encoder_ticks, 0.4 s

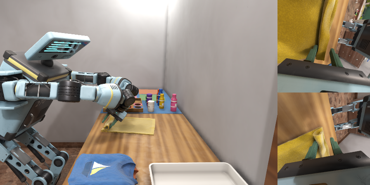R joints 127 13 -109 58 -47 98 -45, 529 -85 38, -58 14 -80, -81 2 59, 42. L joints 120 13 -95 57 121 -104 -42, 529 83 34, -59 -11 -80, -81 1 59, 42. Torso joints 305. Base. Camera 775 -1093 455, -6 97 -22, 100 7 2
3495,2195,810,2712,1511,3160,1539,42,3415,2195,967,2695,3420,860,1569,42,305,0,0,2048

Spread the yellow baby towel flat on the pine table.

3504,2210,814,2750,1514,3151,1558,60,3419,2211,973,2734,3424,865,1593,60,305,0,0,2048
